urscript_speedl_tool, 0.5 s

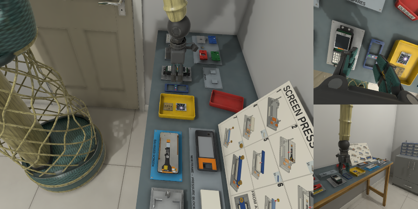R 109 611 695, 7 100 -1, -7 0 -100, 55. Base. Camera 680, 2 77 64, 100 -3 0

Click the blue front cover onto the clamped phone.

speedl(in_tool([0.004, 0.045, 0.062, 0.02, -0.11, 0.00]), a=5)
rq_move(129)
set_base([0.000, 0.000, 0.000])
